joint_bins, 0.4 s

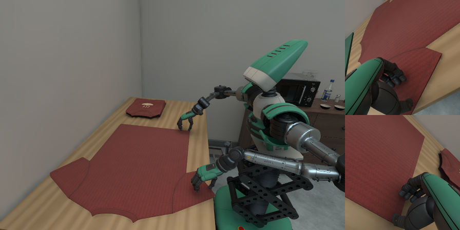R joints 83 52 -78 124 42 -81 72, 509 -122 826, 0 -1 -100, 100 0 0, 38, tips 15 21 124, 21 73 126, 4 74 125, -12 74 122, -27 76 109. L joints 98 113 -97 139 63 -49 36, 394 365 825, -1 -2 -100, -100 -1 1, 37, tips 15 -21 124, 21 -73 125, 4 -73 125, -12 -74 122, -27 -76 109. Torso joints 164. Base. Camera 481 982 1434, 10 -90 -42, -99 -13 4

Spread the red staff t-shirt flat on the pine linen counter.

126 128 127 127 125 130 129 101 128 128 128 128 128 128 128 128 128 128 128 128 128 128 128 127 127 126 127 125 130 130 99 128 128 128 128 128 128 128 128 128 128 128 128 128 128 128 128 128 128 128
